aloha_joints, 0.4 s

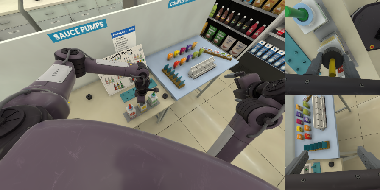R joints 6 -2 9 135 17 -102 24, 494 -290 1191, 64 0 -77, -58 -65 -49, 110. L joints 72 33 -101 93 -70 -16 72, 433 128 918, -1 0 -100, -97 -23 1, 43. Torso joints 885. Base. Camera 119 21 1580, 47 16 -87, 31 -95 0
[1.251, 0.575, -1.759, 1.629, -1.223, -0.286, 1.259, 0.39, 0.111, -0.033, 0.157, 2.354, 0.305, -1.775, 0.411, 1.00, 0.885, 0.000, 0.000, 0.000]

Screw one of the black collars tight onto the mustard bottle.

[1.354, 0.551, -1.903, 1.650, -1.139, -0.218, 0.460, 0.33, 0.111, -0.033, 0.157, 2.355, 0.305, -1.775, 0.411, 1.00, 0.885, 0.000, 0.000, 0.000]
